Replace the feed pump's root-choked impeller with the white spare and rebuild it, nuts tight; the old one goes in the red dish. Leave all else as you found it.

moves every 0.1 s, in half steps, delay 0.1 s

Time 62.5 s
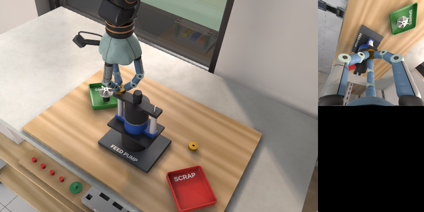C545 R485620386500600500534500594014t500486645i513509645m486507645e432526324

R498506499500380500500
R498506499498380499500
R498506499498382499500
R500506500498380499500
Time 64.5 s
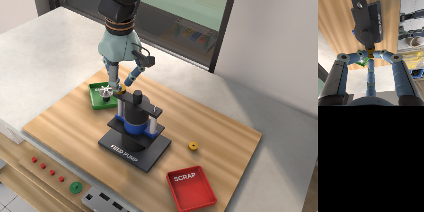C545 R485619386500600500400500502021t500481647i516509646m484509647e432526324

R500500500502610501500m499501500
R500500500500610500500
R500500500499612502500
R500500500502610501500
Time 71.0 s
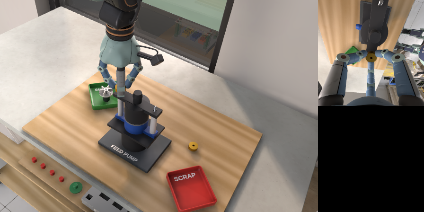C545 R485621386500600500420500440022t500481646i517510646m483509646e433526324

hold
hold
R500486500500504500500
R498470499500508500500
R487466498500510500500
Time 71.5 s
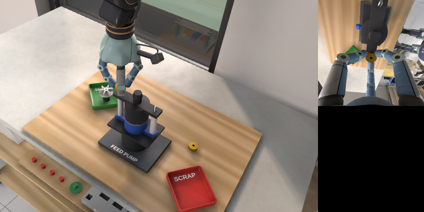C545 R485618386500600500419500442022t500481646i517510646m483509646e432526324

R474472498500512500500
R457506498500516500500
R444546498500520500500
R432574497500526500500
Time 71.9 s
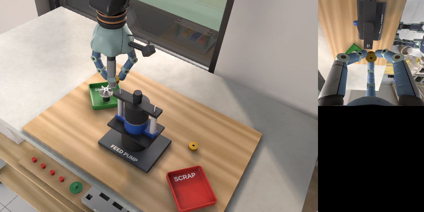C545 R478618385500600500413500451022t500481646i517510646m483509646e428524321

R424588495500530500500
R424596495500530503500
R430602497500530503500
R451610498500530500500
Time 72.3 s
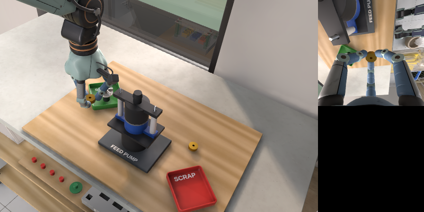C545 R462638384500600500404500471022t500481646i517510646m483509646e426525324

R474610498500528500500
R491598498502524501500
R497578500502520501500
R500554500500514500500
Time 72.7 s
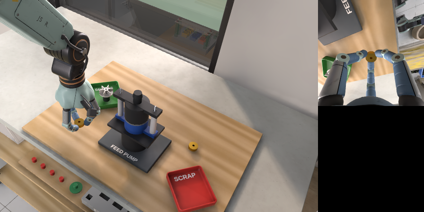C545 R456660384500600500400500490022t500481646i517510646m483509646e431532335

R500532500500508500500
R500512500
R500502500
hold
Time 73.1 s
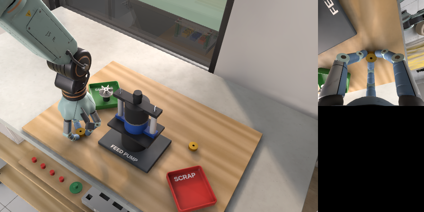C545 R456666384500600500400500496022t500481646i517510646m483509646e432534338

hold
Rt500506497i492495496m507496497
Rt500502499i497498499m503499499
Rt500499500i501501500m499501500
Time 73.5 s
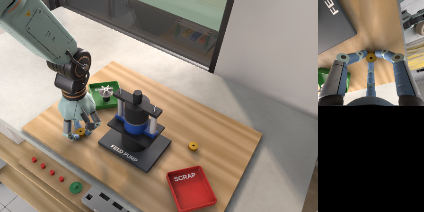C545 R456666384500600500400500495023t500481646i517510646m483510646e432534338

Rt500497500i503502500m497502500
Rt500495500i504503500m496502500
Rt500492500i506503500m494503500
Rt500495500m496502500
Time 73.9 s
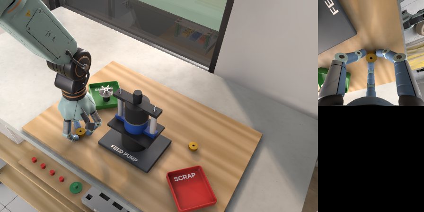C545 R456666384500600500400500495032t500476646i520512646m479512646e432534338

hold
R500498500
R500482500501504498500i502501500
R500458500501510498500i501500500
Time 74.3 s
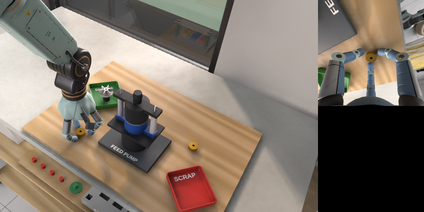C545 R456664384500600500400500497038t500473646i524514646m476513646e432533337

R501426498500516500500
R501400498499522502500i499500500
R503388500499524502500
R508388499500524500500
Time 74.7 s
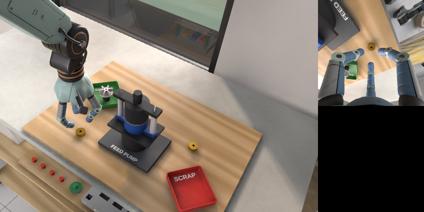C545 R457645384500600500401500512038t500473646i524514646m476513646e426525325

R522396497500524500500
R539408494499524502500
R556422492499522502500
R570436490500520500500
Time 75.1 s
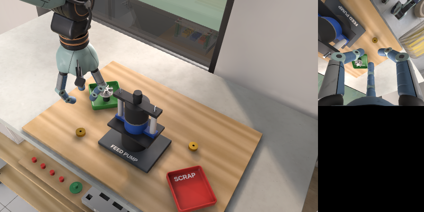C545 R465624383500600500404500529038t500473646i523514646m476513646e423521317

R587450488500522500500
R600458487498524499500
R602466487498524499500
R596474489500522500500
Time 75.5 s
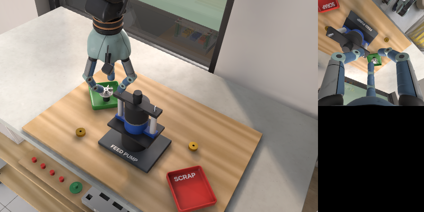C545 R485614380500600500411500546038t500473646i523514646m476513646e429523319

R570490493500516500500
R542502494498510499500
R518504496
hold
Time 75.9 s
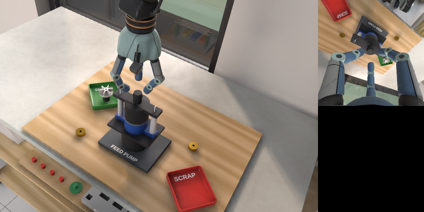C545 R496613379499600500415500553038t500473646i523514646m476513646e435526322

hold
R499500502
hold
hold
R500514500
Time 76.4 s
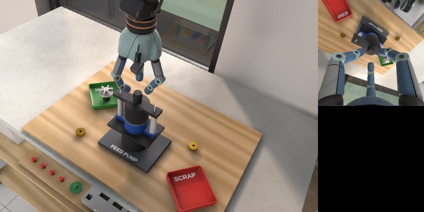C545 R496613379500600500415500553038t500473646i523514646m476513646e435526322

R500528500
R502538501
R500542503
R500534503
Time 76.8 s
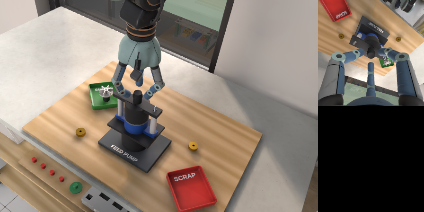C545 R496619379500600500415500553038t500473646i523514646m476513646e437527324

R500522500
hold
hold
hold
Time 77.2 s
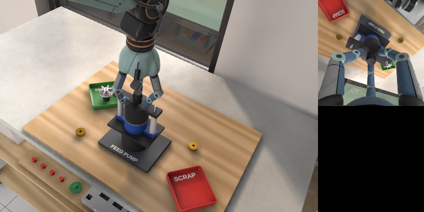C545 R496623379500600500415500553038t500473646i523514646m476513646e437528324

Rt500511500i491494500m510495500
hold
Rt500511500i490494500m510495500
Rt500501499i498499499m502499499
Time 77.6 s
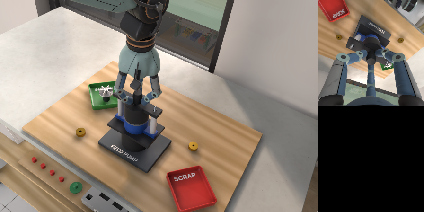C545 R496623379500600500415500553020t500483647i516509647m484509647e437528324

Rt500505497i493496496m507496496
Rt500511495i486492492m514492492
Rt500514493i482490489m518490489
R500500500i483490490m517490490
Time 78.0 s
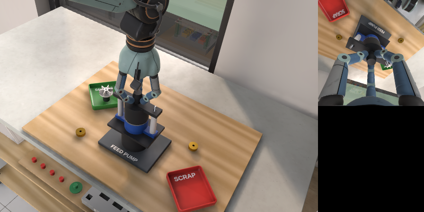C545 R496623379500600500415500553017t500484646i515508646m486508645e437528324

R500494500
R500480500t500512494
R500456500
R498430499
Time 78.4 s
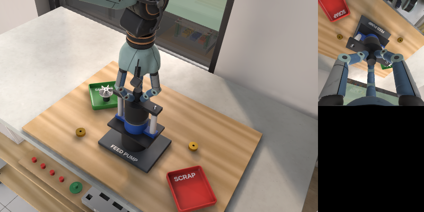C545 R496617379500600500415500553016t500485645i515508645m486508645e436527323

R492416501500502500500
R481418506500506500500
R468436513500512500500
R453460520500518500500
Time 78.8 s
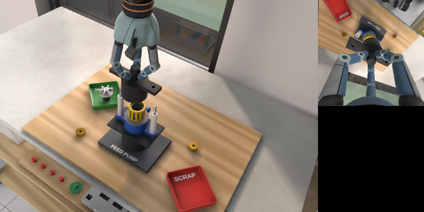C545 R492602380500600500418500557016t500485645i515508645m486508645e431524320

R436488525500526500500
R426514529502532501500
R415532533502536501500
R404544538500538503500
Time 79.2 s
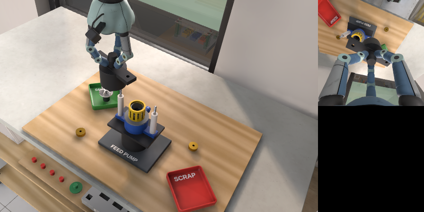C545 R474605388501600500436500577016t500485645i514508645m486508645e426522318

R400550540500542503500
R401552538502542501500
R409556534502540501500
R422564531500540503500
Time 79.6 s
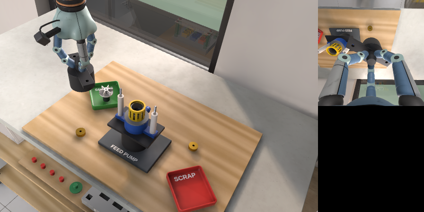C545 R455615395501600500459500591016t500485645i514508645m486508645e422522320

R438574526500538503500
R453582520502536501500
R468590513502536501500
R482598507502536501500
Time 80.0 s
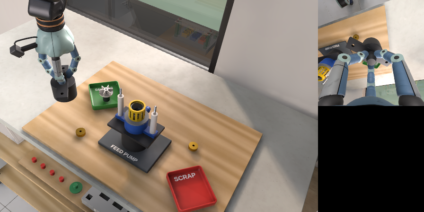C545 R444633399500600500486500599016t500485645i514508645m486508645e422525328

R492594504500530500500
R499578502500522500500
R500560500502512501500
R501538498
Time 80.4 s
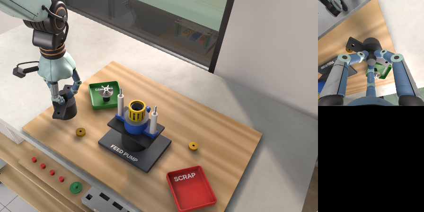C545 R443651400500600500503500600016t500485645i514508645m486508645e425531337

R500518500
R500506500500500500500
hold
hold
Rt500509495i488492493m512493493
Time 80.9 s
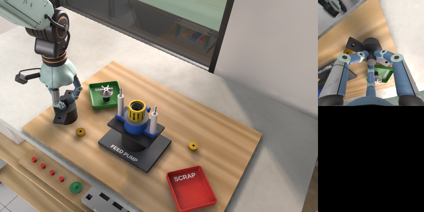C545 R443653399500600500504500600016t500485645i514508645m486508645e425532338

Rt500503499i496497498m504498498
Rt500499500i501501500m499500500
Rt500497500i503502500m497502500
Rt500495500i504502500m496502500
R500502500t500490500i508504500m492505500
